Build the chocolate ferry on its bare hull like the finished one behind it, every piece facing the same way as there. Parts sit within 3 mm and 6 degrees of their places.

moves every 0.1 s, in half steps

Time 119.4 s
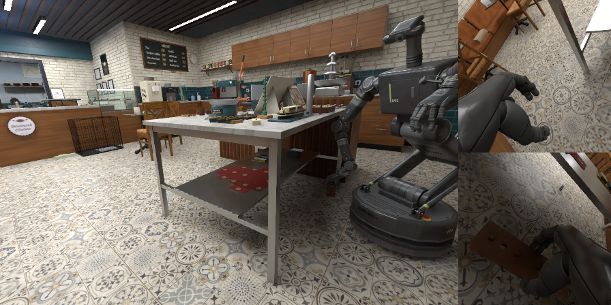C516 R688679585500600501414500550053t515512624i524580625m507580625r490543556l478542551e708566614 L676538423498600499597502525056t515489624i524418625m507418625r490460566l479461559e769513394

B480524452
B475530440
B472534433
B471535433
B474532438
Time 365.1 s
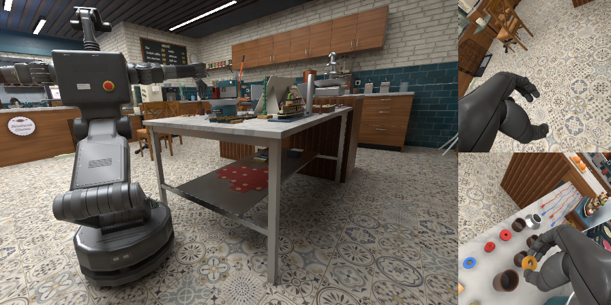C516 R440497677500600500536500593019t515528624i523563625m506561625r490543556l478541551e456460579 L246500592500600500501500400048t515485625i524422626m506422626r491460566l479461559e201465503

R405418480499472501500e489472509
R415434481500476500500
R429452484500480500500t501510498i499494498m500496499
R455486489499488501500t501508499m500497499
R476506493499494501500i500495499
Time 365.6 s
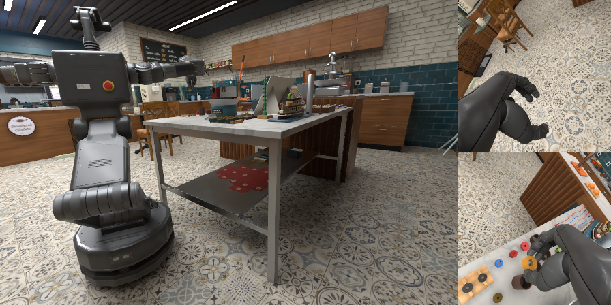C516 R421483673500600500518500598020t515527624i523563625m506561625r490543556l478541551e453456582 L245500592500600500501500400048t515485625i524422626m506422626r491460566l479461559e201465503

R491514497
R497506497
hold
hold
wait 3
R501498499
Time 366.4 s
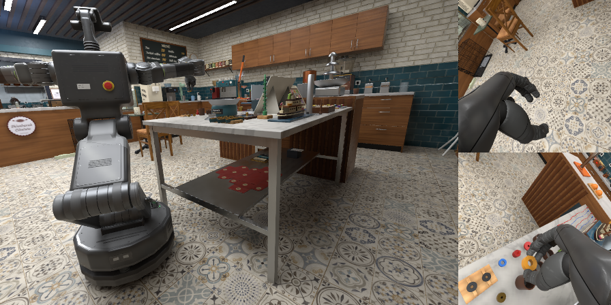C516 R420486673500600499517501598020t515527625i524563626m506561625r490543556l478541551e453456581 L245500592500600500501500400048t515485625i524422626m506422626r491460566l479461559e201465503

hold
R501498499
hold
hold
hold
B497498495
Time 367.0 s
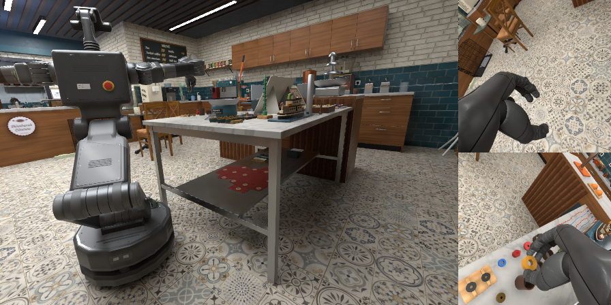C516 R421486673500600499518501598020t515527625i524563626m506561625r490543556l478541551e453456581 L245500592500600500501500400048t515485625i524422626m506422626r491460566l479461559e201465503

B489492482
B478484464
B468477448
B462473439
B461472437
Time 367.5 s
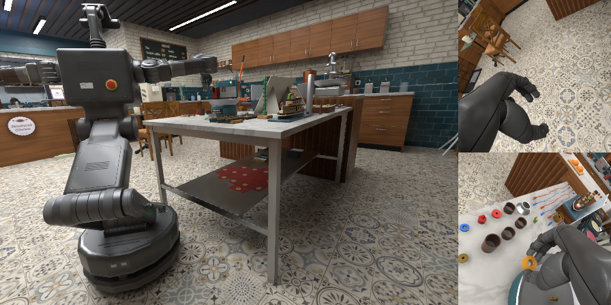C516 R462486646500600499533501594020t515527625i524563626m506561625r490543556l478541551e476457555 L276500595500600501484501401048t515485625i524422626m506422626r491460566l479461559e214465513

B466476445
B474482458
B486490478
B494494488
Rt500509498i498494498m500498499 B492489481
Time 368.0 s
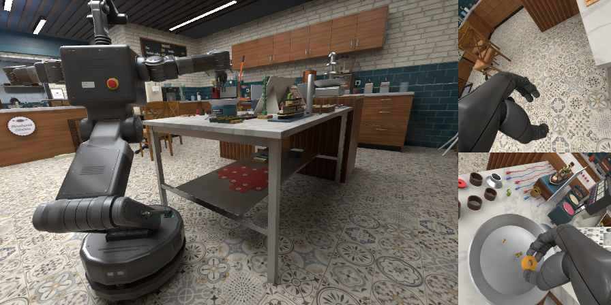C516 R486485625500600500544500590020t515527625i524563626m506561625r490543556l478541551e493456530 L295500595500600500473500404048t515485625i524422626m506422626r491460566l479461559e229465520

B483479463
R514502491501500501500 B474469447
B469463438
B469463439
B474468447
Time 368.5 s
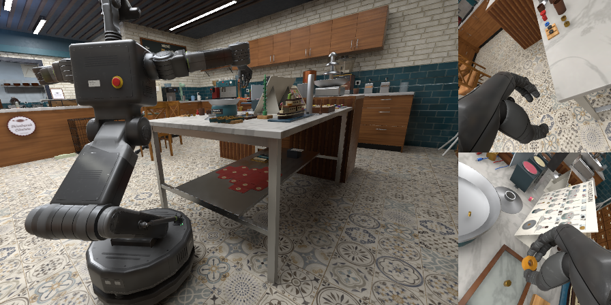C516 R531486584499600500560500580020t514528625i523563625m506562625r490543556l478541551e515457492 L338499592499600501455501411048t515485625i524422626m506422626r491460566l479461559e253465533

B482478462
B492490481
hold
hold
hold
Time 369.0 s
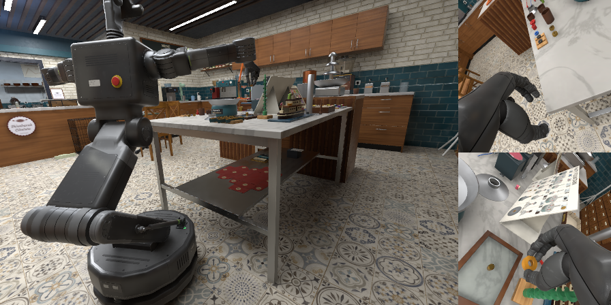C516 R537485574500600500564500577020t514528625i523563625m506562625r490543556l478541551e521456478 L345501592500600500451500413048t515485625i524422626m506422626r491460566l479461559e263465535

hold
hold
hold
hold
hold
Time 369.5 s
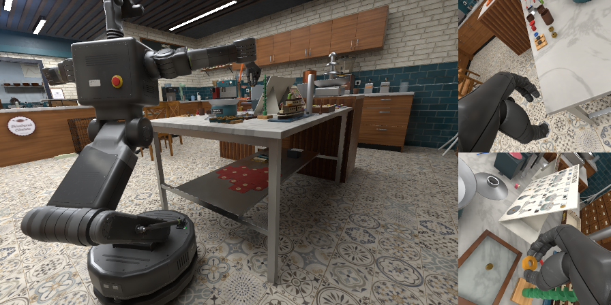C516 R538486573500600500564500577020t514528625i523563625m506562625r490543556l478541551e521456478 L346500591500600500450500413048t515485625i524422626m506422626r491460566l479461559e263465536

hold
hold
R503484497500506500500
R514470494500514500500
R544462489500526500500
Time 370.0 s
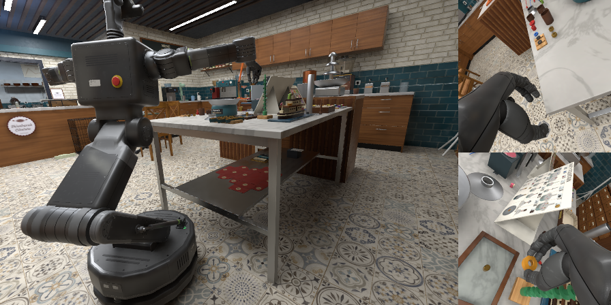C516 R540482573499600500569501573020t514528625i523563625m506562625r490543556l478541551e521456479 L346500591500600500451500413048t515485625i524422626m506422626r491460566l479461559e263465536

R575470483500536500500
R606482477501544499500
R621494467501550499500
R624502453500554500500t502510497m500497499e495492517
R616508438500554500500t502511497i499493498r499500500e496490510
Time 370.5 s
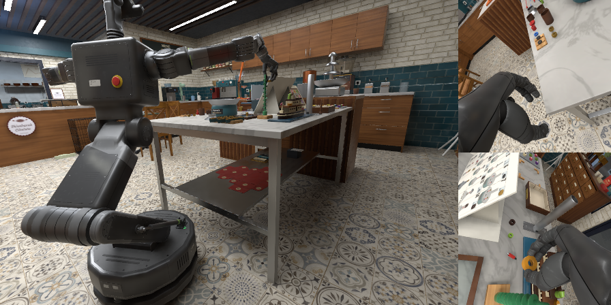C516 R568481566498600500592501539020t514528624i523563625m506562625r490543556l478541551e520453484 L346500591500600500451500413048t515485625i524422626m506422626r491460566l479461559e263465536

R601512419500554497500t502512497m500496499
R589518403500554497500
R576524393500552497500
R565528393501550499500t501508498i500494498m500498499
R548538413500544500500
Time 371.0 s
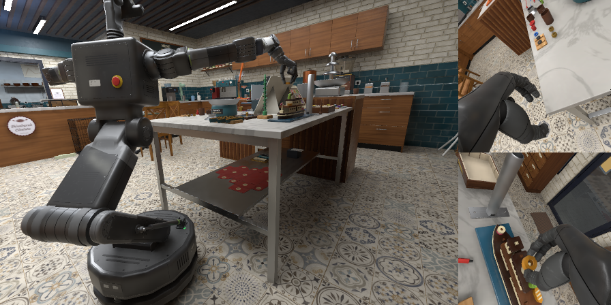C516 R589487543500600501600500496020t515528624i524563625m506562625r490543556l478541551e521456479 L346500591500600500451500413048t515485625i524422626m506422626r491460566l479461559e263465536

R533544434499536499500
R516542466499522499500m500497499
R505532486
R499516499
hold
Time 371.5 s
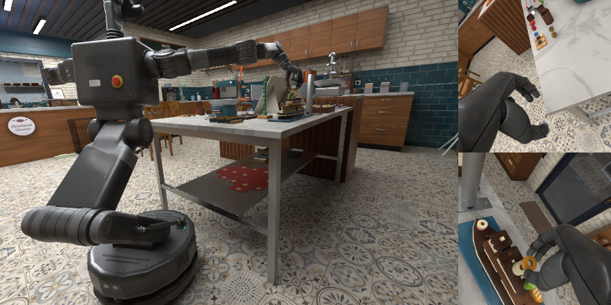C516 R593495537500600501598500483020t515528624i524563625m506562625r490543556l478541551e521459477 L346500591500600500451500413048t515485625i524422626m506422626r491460566l479461559e263465536

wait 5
R496496499
hold
hold
hold
R499500499
R499504499
R497508497
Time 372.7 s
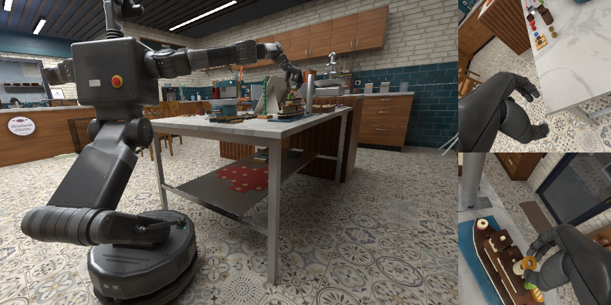C516 R592496536500600501599500483020t515528624i524563625m506562625r490543556l478541551e521459476 L346500591500600500451500413048t515485625i524422626m506422626r491460566l479461559e263465536

R497508497503500500500
R497506497
R497506497
R497506500
R497506500
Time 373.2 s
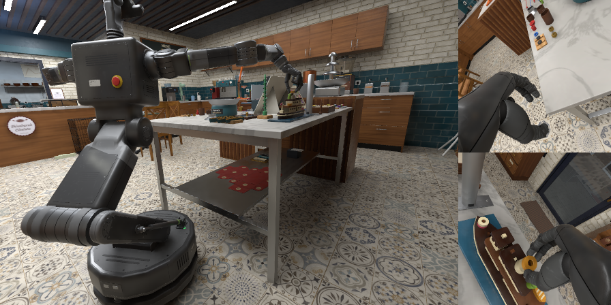C516 R592499536500600502599501483020t515527624i524563625m506562625r490543556l478541551e522460475 L346500591500600500451500413048t515485625i524422626m506422626r491460566l479461559e263465536

R497506500
R499508499
R499508499t502508498i498494498
R499506499
R497506500
